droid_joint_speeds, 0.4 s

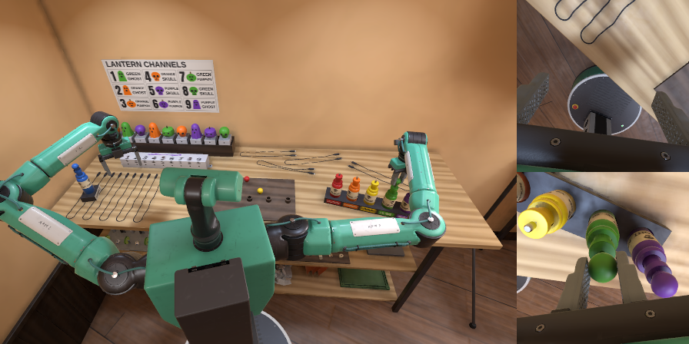R joints 80 104 -67 79 -90 103 153, 313 -812 189, -1 0 -100, 4 -100 0, 28. L joints 126 52 -106 98 -67 99 -118, 558 308 303, 0 0 -100, 29 -96 0, 110. Torso joints 554. Base. Camera -415 -48 1010, 74 -15 -65, -22 -97 -2

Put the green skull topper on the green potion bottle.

[-0.02, 0.01, -0.05, 0.02, 0.02, -0.07, 0.01, 1.00, 0.00, 0.00, 0.00, 0.00, 0.00, 0.00, 0.00, 0.00, 0.000, 0.000, 0.000, 0.000]
